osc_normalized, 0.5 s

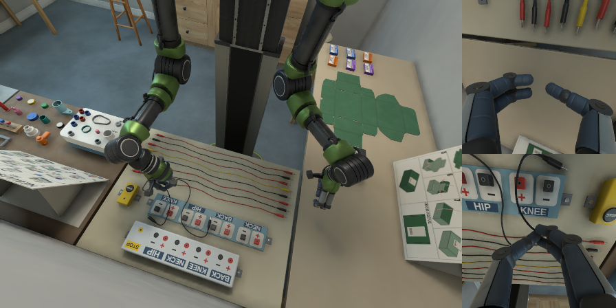R 426 -148 80, 0 0 -100, 17 -99 0, 0, tips 0 -6 146, 12 3 147, -12 2 147. L 313 395 82, 31 0 -95, -95 1 -31, 18, tips 0 18 130, 12 -16 130, -12 -17 131. Base. Camera 664 124 810, -52 -10 -85, -28 96 6

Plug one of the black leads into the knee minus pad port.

[0.142, 0.111, 0.381, -0.326, -0.099, 0.114, 1.00, 0.000, 0.000, 0.000, 0.000, 0.000, 0.000, 0.000, 0.000, 0.000, 0.000, 0.000, 0.000, 0.000, 0.000, 0.000, 0.72, 0.000, 0.000, 0.000, 0.000, 0.000, 0.000, 0.000, 0.000, 0.000, 0.000, 0.000, 0.000]
